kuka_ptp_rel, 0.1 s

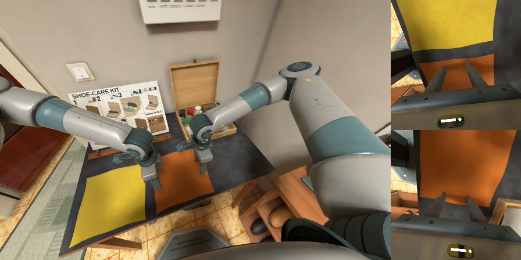R joints 95 28 -112 129 -100 72 5, 431 -98 31, 0 0 -100, 99 13 0, 63. L joints 100 25 -120 134 78 -65 26, 405 99 30, 0 0 -100, 99 13 0, 62. Torso joints 607. Head -11 46. Camera 134 -16 593, 68 -14 -72, -20 -98 0

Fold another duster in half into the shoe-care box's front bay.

L: PTP_REL {A1 -0.01, A2 -0.14, A3 0.06, A4 -0.10, A5 0.07, A6 -0.01, A7 0.03}
